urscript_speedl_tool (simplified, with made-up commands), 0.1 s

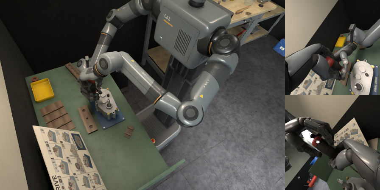R -151 722 496, 84 1 -55, -55 0 -84, 4, tips 17 37 123, 24 57 125, 6 57 125, -14 57 121. L -173 668 509, 1 100 0, 98 -1 -17, 42, tips 17 -17 123, 26 -76 125, 6 -76 124, -13 -40 67. Base. Camera 1807, 8 82 57, 99 -10 0

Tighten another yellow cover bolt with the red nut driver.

right: speedl(in_tool([0.000, 0.000, 0.000, 0.00, 0.00, 0.00]), a=5)
right: rq_move(244)
right: set_thumb([0.000, 0.000, 0.000])
right: set_index([0.000, 0.000, 0.000])
right: set_middle([0.000, 0.000, 0.000])
right: set_ring([0.000, 0.000, 0.000])
left: speedl(in_tool([0.000, 0.000, 0.000, -0.01, -0.02, -1.75]), a=5)
left: rq_move(146)
left: set_thumb([0.000, -0.009, 0.000])
left: set_index([-0.001, 0.014, 0.004])
left: set_middle([0.000, 0.015, 0.000])
left: set_ring([0.000, 0.000, 0.000])
set_base([0.000, 0.000, 0.00])
